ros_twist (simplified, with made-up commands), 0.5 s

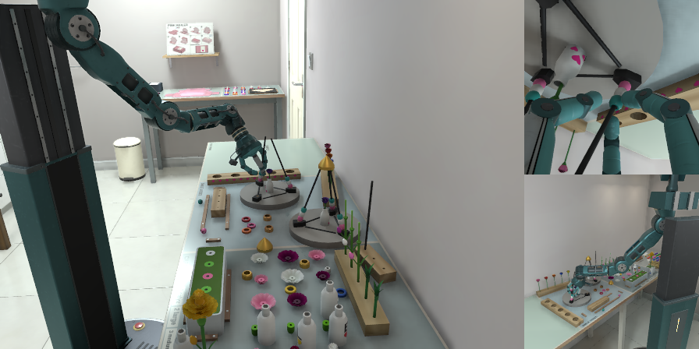R 356 492 88, 23 39 -89, -73 67 10, 26, tips 0 -21 152, 19 11 152, -18 10 152. Base. Camera 951 -783 620, -39 85 -36, 91 41 -3

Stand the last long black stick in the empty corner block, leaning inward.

twist: {linear: {x: 0.016, y: -0.037, z: 0.131}, angular: {x: 0.00, y: 0.00, z: 0.00}}
gripper: {position: 0.026}
thumb: {thumb_x: 0.000, thumb_y: 0.000, thumb_z: 0.000}
index: {index_x: 0.000, index_y: 0.000, index_z: 0.000}
middle: {middle_x: 0.000, middle_y: 0.000, middle_z: 0.000}
cmd_vel: {linear: {x: 0.000, y: 0.000}, angular: {z: 0.000}}
